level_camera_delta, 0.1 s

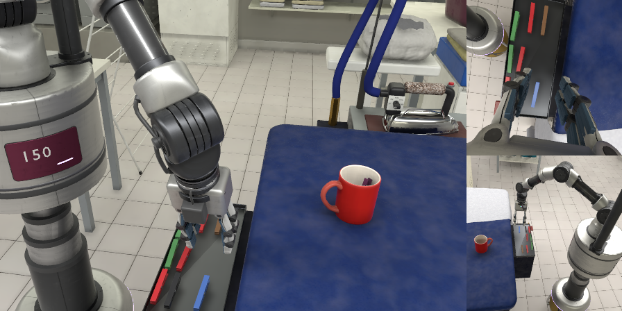R -33 501 590, 9 94 32, 97 -1 -22, 52. Camera 1471, 1 51 86, 100 -1 0

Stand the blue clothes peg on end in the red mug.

R487516493498498502500
